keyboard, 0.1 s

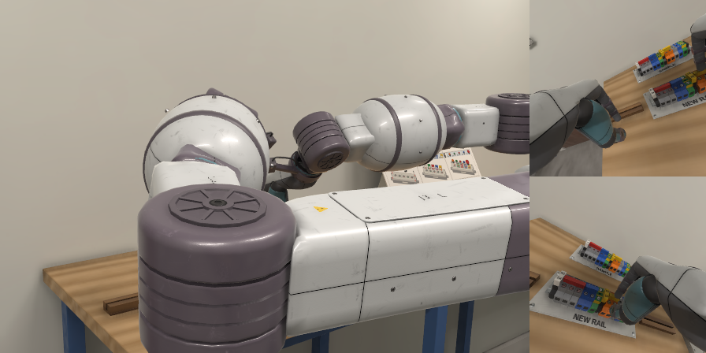R 20 362 1158, -5 99 9, -45 -10 89, 6, tips 22 39 153, 24 76 155, 9 54 92. L -128 325 959, 1 100 1, 73 0 -68, 7, tips 21 -38 153, 24 -78 155, 9 -54 93. Camera 451, 0 20 98, 100 -2 0

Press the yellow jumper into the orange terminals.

R> r7 index -1 1 0
